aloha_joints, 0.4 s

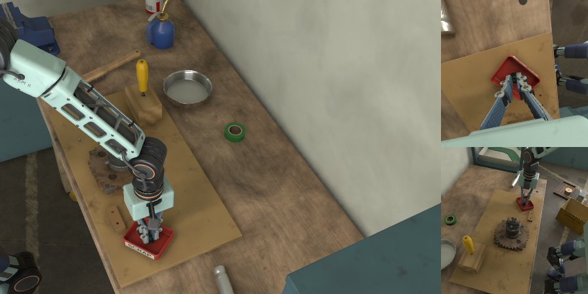R joints 2 29 -25 110 17 45 53, 449 -177 45, -1 0 -100, -100 -1 1, 12. Torso joints 355. Camera 225 -786 1125, 35 55 -76, 89 -46 8
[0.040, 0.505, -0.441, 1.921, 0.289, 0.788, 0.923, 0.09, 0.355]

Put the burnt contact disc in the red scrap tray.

[0.040, 0.504, -0.441, 1.921, 0.289, 0.788, 0.923, 0.19, 0.355]
